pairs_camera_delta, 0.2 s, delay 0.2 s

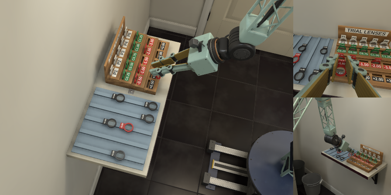R 41 -114 1242, -79 18 58, 21 -82 54, 22. Base. Camera 1146, 6 -48 -87

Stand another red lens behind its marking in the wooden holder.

position x=-9 y=-59 z=+43 rotation rx=+6.2 ry=-12.9 rz=+10.8 grip=-10 | base forward=+0 left=+0 turn_left=+0.0
